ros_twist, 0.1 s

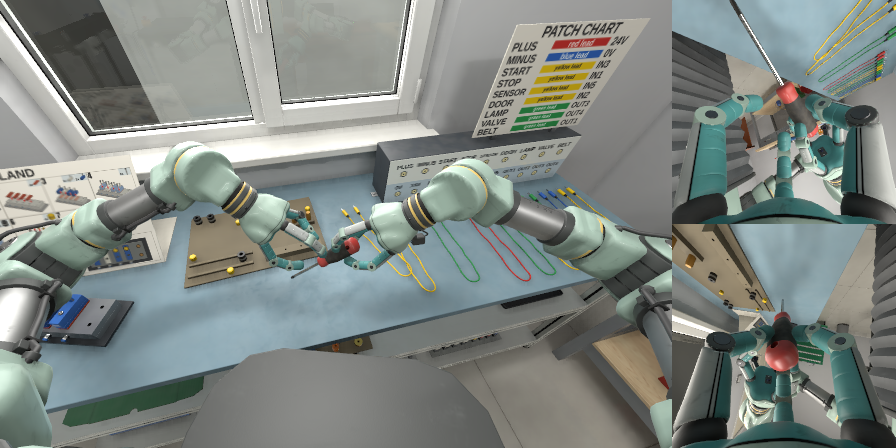R 431 15 982, -1 72 -69, -97 16 17, 25, tips 0 -21 145, 16 9 145, -19 10 146. L 424 85 984, -1 -67 -74, 100 -1 0, 55, tips 0 36 147, 31 -18 147, -31 -18 147. Base. Head 5 46. Camera 106 7 1393, 69 6 -72, 8 -100 0

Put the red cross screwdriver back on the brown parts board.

right_twist: {linear: {x: 0.000, y: 0.000, z: 0.000}, angular: {x: 0.00, y: 0.00, z: 0.00}}
right_gripper: {position: 0.010}
right_thumb: {thumb_x: 0.000, thumb_y: 0.000, thumb_z: 0.000}
right_index: {index_x: 0.000, index_y: 0.000, index_z: 0.000}
right_middle: {middle_x: 0.000, middle_y: 0.000, middle_z: 0.000}
left_twist: {linear: {x: -0.002, y: -0.060, z: -0.064}, angular: {x: 0.00, y: 0.00, z: 0.00}}
left_gripper: {position: 0.055}
left_thumb: {thumb_x: 0.000, thumb_y: 0.000, thumb_z: 0.000}
left_index: {index_x: 0.000, index_y: 0.000, index_z: 0.000}
left_middle: {middle_x: 0.000, middle_y: 0.000, middle_z: 0.000}
cmd_vel: {linear: {x: 0.000, y: 0.000}, angular: {z: 0.00}}
head: {pan: 0.00, tilt: 0.00}
